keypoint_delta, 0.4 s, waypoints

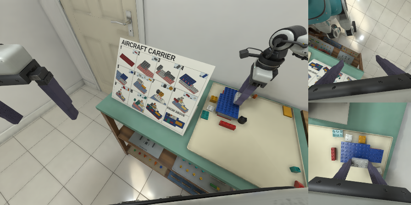R 397 415 379, 1 100 0, 51 -1 86, 62. L -274 255 169, 0 100 0, -100 0 -9, 128. Base. Camera 498, 0 77 64, 100 0 0

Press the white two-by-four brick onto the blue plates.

R432507494507499508493500492 L500500500 B500500500
